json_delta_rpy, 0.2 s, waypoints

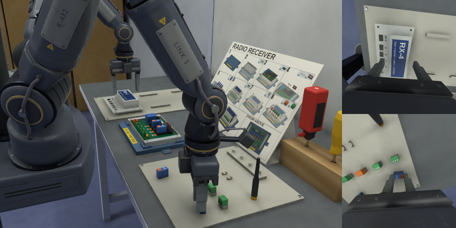R 348 -373 25, 0 0 -100, -29 -96 0, 27. L 372 327 66, 0 0 -100, 100 1 0, 80. Base. Camera 82 -869 443, 35 86 -37, 93 -37 0

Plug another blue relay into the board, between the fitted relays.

{"right": {"position": {"x": -0.2, "y": -0.1, "z": 0.8}, "rotation": {"roll": 0.0, "pitch": 0.0, "yaw": -0.1}, "grip": 0.00}, "left": {"position": {"x": -0.1, "y": 0.1, "z": 0.0}}, "base": {"forward": 0.2, "left": 0.1, "turn_left": 0.0}}
